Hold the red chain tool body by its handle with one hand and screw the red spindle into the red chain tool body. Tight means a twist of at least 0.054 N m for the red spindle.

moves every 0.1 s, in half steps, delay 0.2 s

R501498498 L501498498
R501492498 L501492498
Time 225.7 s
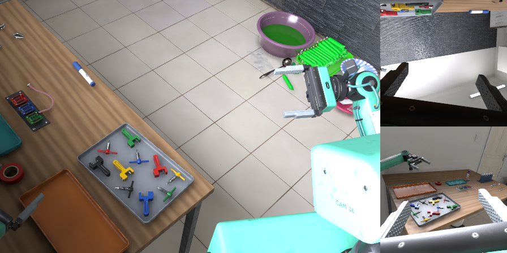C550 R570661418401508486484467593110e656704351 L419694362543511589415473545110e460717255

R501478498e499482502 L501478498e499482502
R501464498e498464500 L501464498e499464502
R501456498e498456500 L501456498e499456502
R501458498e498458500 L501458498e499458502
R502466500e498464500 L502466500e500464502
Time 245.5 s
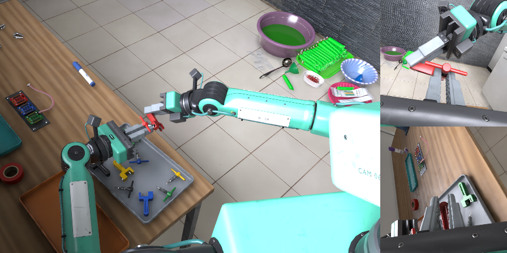C550 R486702430421557522561571535014e617658389 L490698413580505560560492420009e469711291

L507496502
L507496502
L507494502
R501496498 L501498498
L501498498
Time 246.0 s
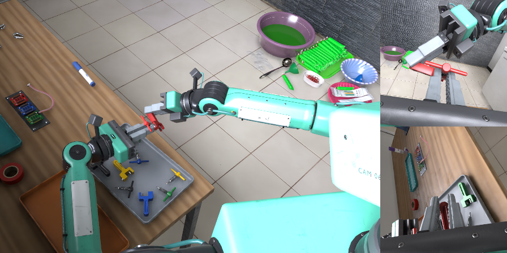C550 R486702430421557522561571535014e618658389 L491698413580505560560492420009e469711291

hold
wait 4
L504500499
hold
L504500499507508504500
L504500499513516509500
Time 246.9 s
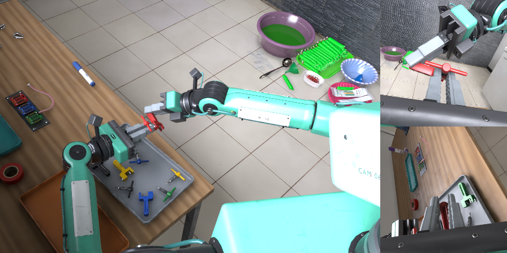C550 R486702431421557523561571536014e617658389 L491698413580504560560492420009e469711291

L504498499518520512500
L504498499520522514500
L504498499520524514500
L504498499520526514500
L504498499520524514500
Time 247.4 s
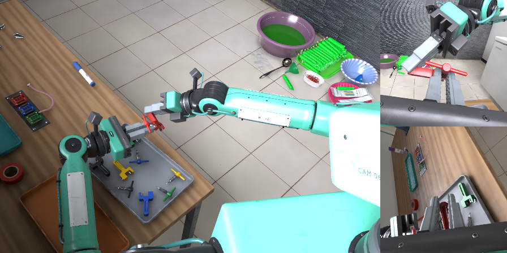C550 R486702431421557523561571536014e617658389 L491698413588504547546509412009e465707299

L504498499518520512500
R503498495 L501496496512514507500
L501492496
L499490496
L499490496
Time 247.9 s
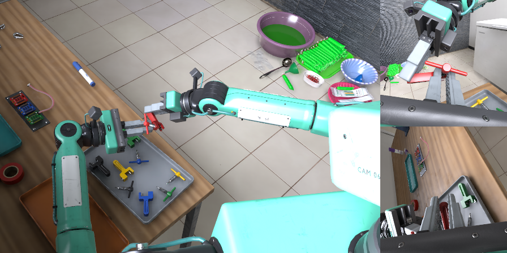C550 R486702430421557523561571535014e617658389 L490698413595507532529526408009e461704306

L499492496
hold
hold
L501498498500500500500
hold
hold
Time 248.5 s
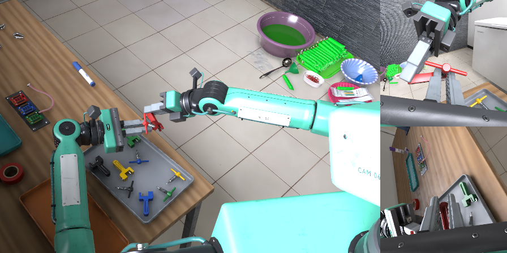C550 R486702430421557522561571535014e617658389 L490698413595508531528526408009e461704306

L501496498
L501496498500500500513
hold
hold
hold
hold
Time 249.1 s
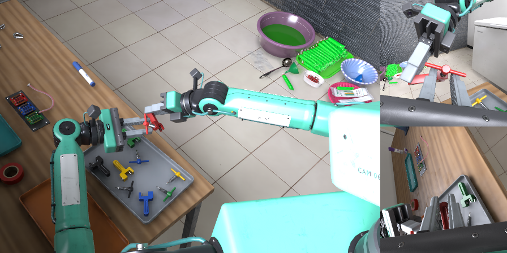C550 R486702430421557523561571535014e618658389 L490698413595508531528526408022e460704306

L490498494
L475498490499498502500
L467488484483492515500
L465476478462484530500
L482464478454478537500
L502454483454472537478
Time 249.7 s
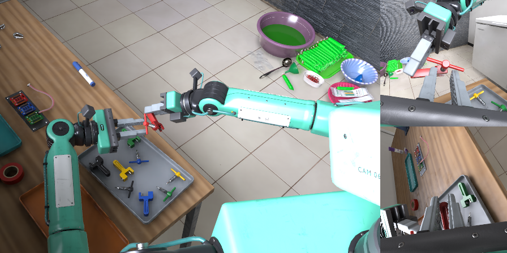C550 R486702431421557522561571535014e618658389 L484696411592518534530519407022e452701302

L520456489457470536500
L529460493457468536500
L529476499466472529500
L522494505478480520500
L515500502488488511500
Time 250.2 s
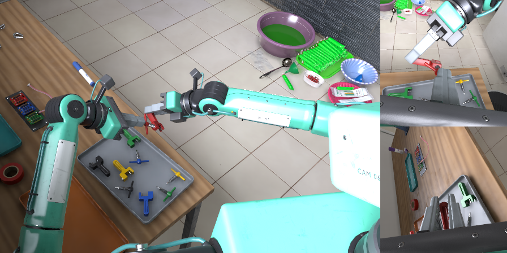C550 R486702430421557523561571535014e618658389 L487686407568562539553495415000e440692304

hold
hold
L501498498
L502500500
L511508503
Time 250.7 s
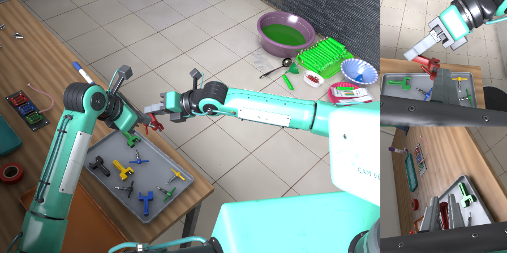C550 R486702430421557522561571535014e617658389 L489686408560570539560492420000e440692307

L520516507498500500500
L520516505
L517514502
L515514492e514512497
L508514483
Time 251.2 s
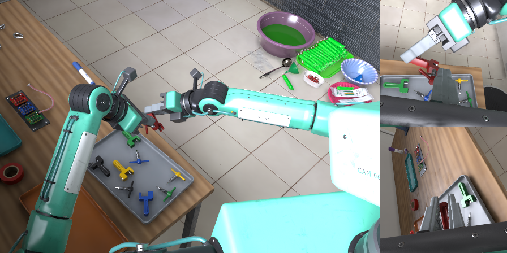C550 R486702431421557522561571535014e618658389 L492690409560570538560492420000e442693307

L494522477
L479532474
L469534485
L462530504
L465518523
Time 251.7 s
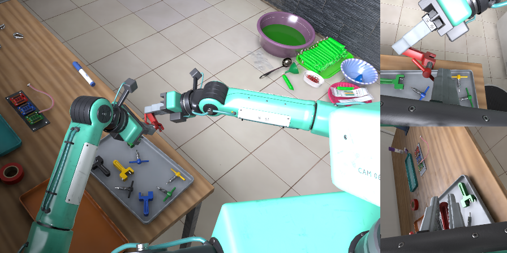C550 R486702430421557523561571535014e617658389 L490697405560570538560492420000e441695300

L471504538
R503496497 L487488545500500500500
L503474543
L518464530
L531462517
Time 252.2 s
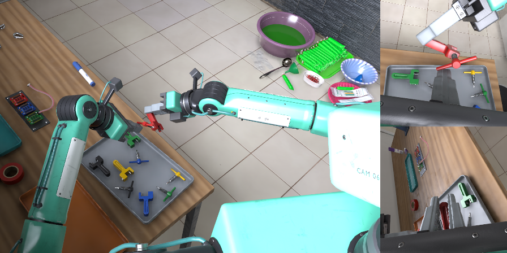C550 R486702431421557523561571535014e618658389 L483699414561570537559491420000e441692308

L541466498
L542474479
L528484479
L512492491
hold
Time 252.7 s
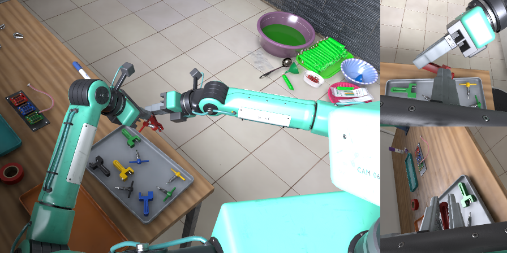C550 R486702430421557522561571535014e618658389 L491691415561570538560491420000e443692311

hold
L508502475
L513506453e503516464
L502520450
L486532462
